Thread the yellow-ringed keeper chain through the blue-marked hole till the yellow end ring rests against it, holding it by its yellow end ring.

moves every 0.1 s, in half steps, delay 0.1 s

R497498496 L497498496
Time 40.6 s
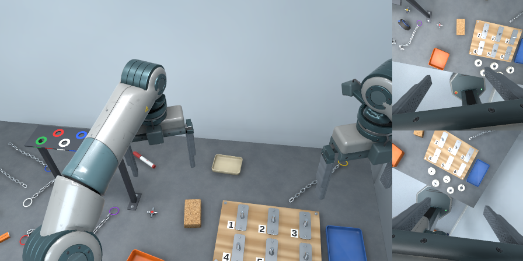C545 R567659359500600500599500514128e613629298 L466669388500600500599500514128e434633316

B503501502
B510505508
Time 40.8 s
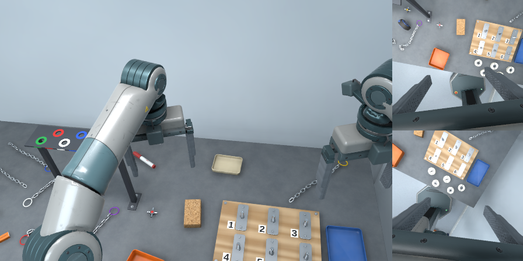C545 R567659359500600500599500514128e613629298 L466669388500600500599500514128e434633316

B520510516
B530516523
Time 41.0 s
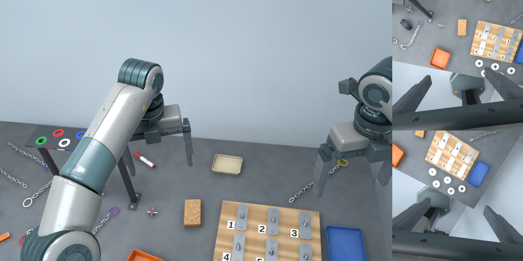C545 R565658361499600500599500515128e611629301 L463668389499600500599501516128e432633317

B539520530
B545524536
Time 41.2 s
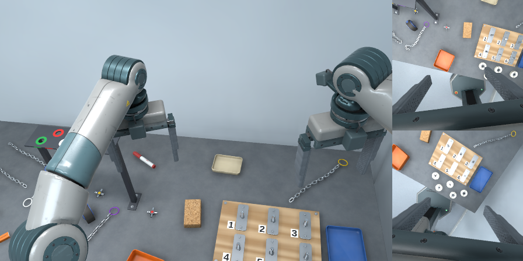C545 R555659371500600500598500519128e605629310 L452669395500600500598500519128e426633320

B550527541
B554529544
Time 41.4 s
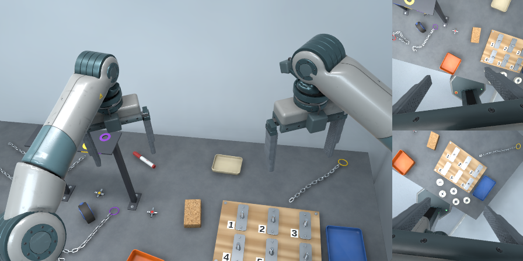C545 R541659383500600500597500525128e595629324 L436669401500600500597500525128e416633324

B556530545
B556530545
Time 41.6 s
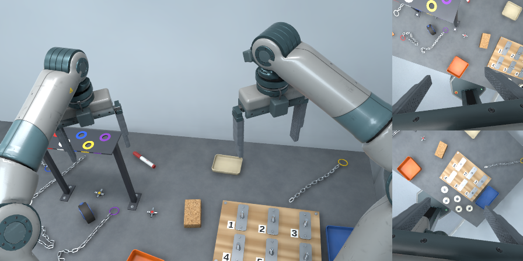C545 R524659396500600500595500531128e582629340 L419669407500600500595500531128e403633329

B554529543
B550527540
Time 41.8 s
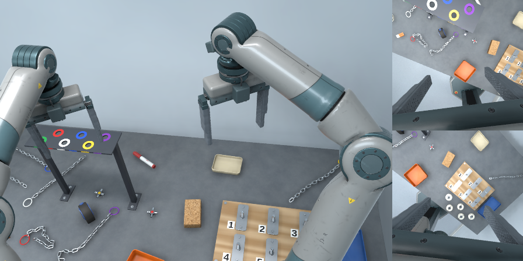C545 R505659408500600500593500537128e568629356 L400669412500600500593500537128e390633333

B544524536
B537520530
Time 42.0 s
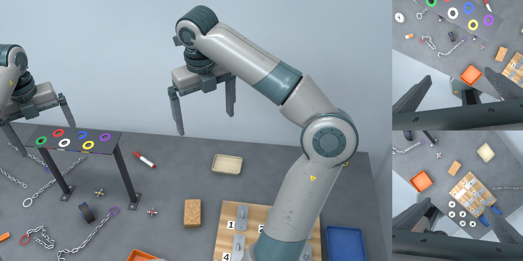C545 R489659417500600500590500543128e554629369 L383669415500600500590500543128e377633335

B528515523
B519509515
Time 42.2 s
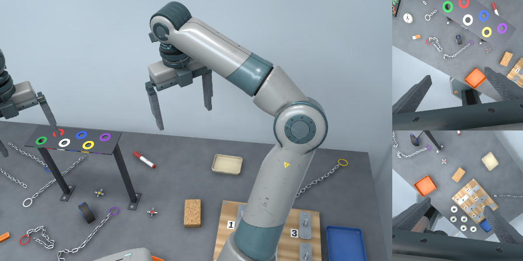C545 R476659423500600500589500546128e543629379 L371669417500600500589500546128e368633337

B509504508
hold
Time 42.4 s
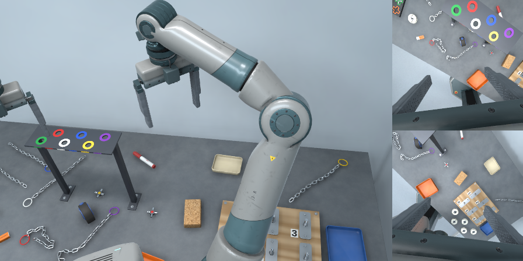C545 R471659425501600500588500548128e537629384 L365669417500600500588500548128e363633337

hold
hold
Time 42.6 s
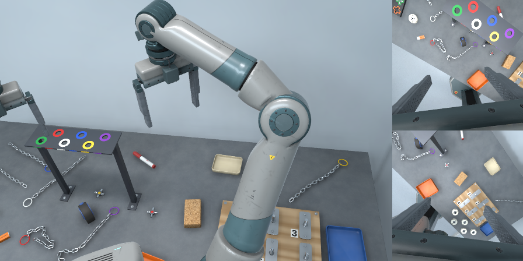C545 R471658425500600500588500548128e536629385 L366669417500600500588500548128e362633337

hold
hold
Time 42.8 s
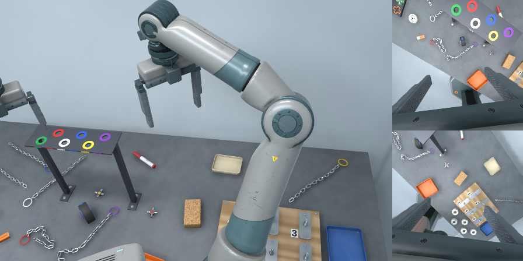C545 R472658425500600500588500548128e536629385 L367668416500600500588500548128e362633337

hold
hold
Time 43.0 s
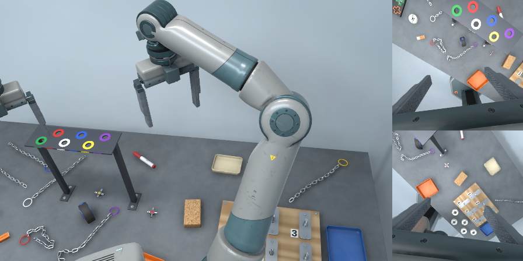C545 R471659426500600500588500548128e535629385 L366669417500600500588500548128e362633338

hold
R499496496
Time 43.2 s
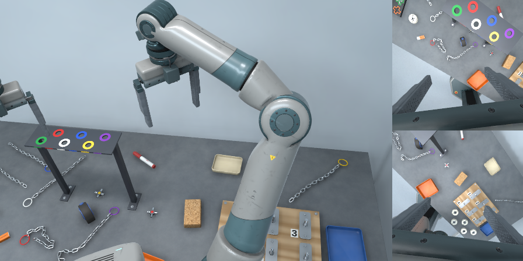C545 R471659426500600500588500548128e535629385 L366669417500600500588500548128e362633338

R498490498e495492505 L498492498e499496506
R498480498e495482505 L498482498e499486506
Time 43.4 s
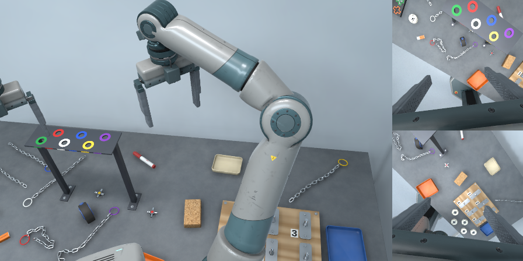C545 R471658425500600500588500548128e536629385 L366669417500600500588500548128e362633338

R497466496e497468505 L497466496e501470506
R499454494e496456503 L499454494e501460506
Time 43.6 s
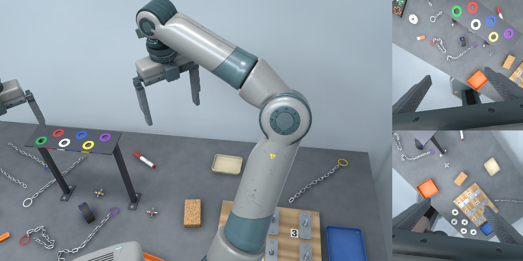C545 R471657426500600500588500548128e535628385 L366667417500600500588500548128e362632338

R499442494e494448503 L499442494e503454510
R499434496e490444501 L499434496e506454511
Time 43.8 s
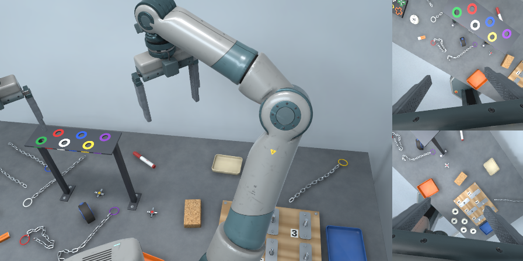C545 R471653426500600500588500548128e535625385 L366663417500600500588500548128e362629338

R500438498e492444503 L499438496e504452512
R500442498e494446503 L500444498e501452508
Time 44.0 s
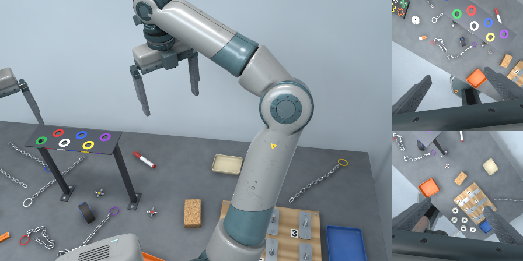C545 R471647425500600500588500548128e535620385 L366657417500600500588500548128e362624338

R499446496e497448505 L500446498e501450506
R499444496e497446505 L499446496e501450506
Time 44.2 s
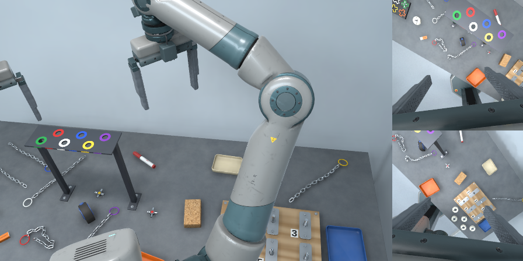C545 R471643426500600500588500548128e535615385 L366653417500600500588500548128e363620338

R499444496e494446503 L499444496e501450506
R497446496e496446503 L499446494e499450506
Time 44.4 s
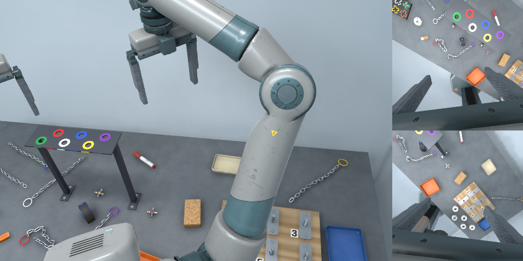C545 R471638426500600500588500548128e535611385 L366648417500600500588500548128e363615338

R497446496e496446503 L497446496e499452506
R497444496e495446505 L497444496e501452506
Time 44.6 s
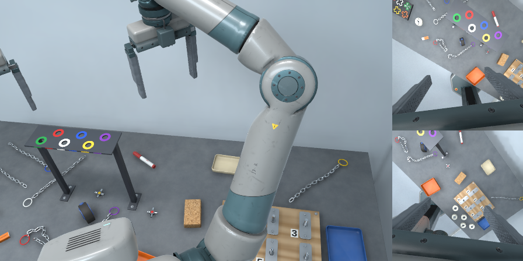C545 R471634426500600500588500548128e535606384 L366644417500600500588500548128e363611338

R499446496e497448505 L497446496e501450506
R499446496e497448505 L499446496e501450506
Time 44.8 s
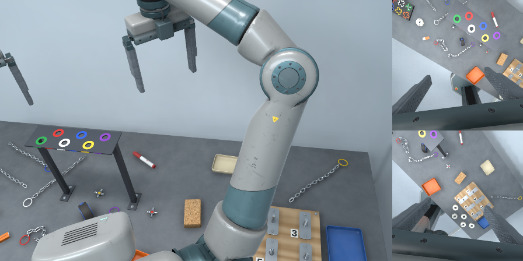C545 R471629426500600500588500548128e535602384 L366639417500600500588500548128e363606338

R499446496e497448505 L499448496e499450506
R499442496e494446503 L499444496e501450506
